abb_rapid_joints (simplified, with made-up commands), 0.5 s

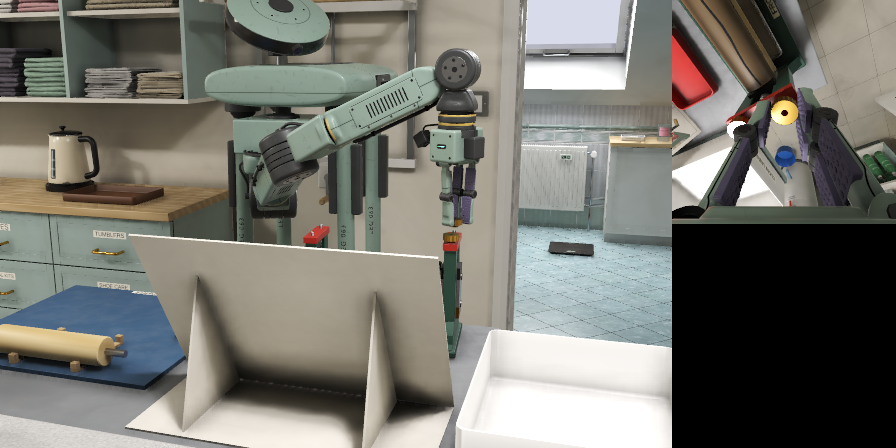R joints -24 110 -71 61 -80 115 -155, 548 492 1087, 0 0 -100, -91 42 0, 25. Torso joints 618. Base. Camera 1814 730 1358, -92 -33 -22, -34 94 -1
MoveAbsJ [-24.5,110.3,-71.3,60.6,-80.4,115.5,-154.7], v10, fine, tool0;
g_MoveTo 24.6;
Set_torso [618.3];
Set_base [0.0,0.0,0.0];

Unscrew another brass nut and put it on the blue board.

MoveAbsJ [-14.2,114.2,-70.6,70.3,-71.6,114.6,-134.9], v150, fine, tool0;
g_MoveTo 22.1;
Set_base [0.0,-0.2,0.0];
